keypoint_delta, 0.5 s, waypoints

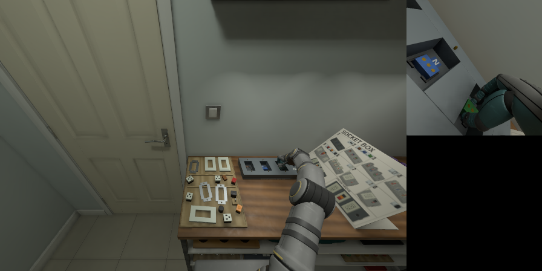R 481 640 588, 15 99 0, 2 0 100, 7, tips 12 26 104, 13 53 105, 5 38 53. Base. Camera 677, 0 57 82, 100 0 0

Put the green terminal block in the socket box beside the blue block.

R503510501500499506500499492t501514496i502487496m500500500 B500500500
